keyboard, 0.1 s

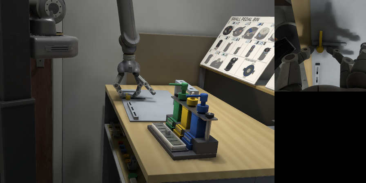R -22 375 1452, 4 100 1, 99 -4 17, 41, tips 0 -33 176, 30 124 157, 0 31 178, -30 125 157. Base. Camera 1234, 2 24 97, 100 -6 0

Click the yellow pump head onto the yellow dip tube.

> x10
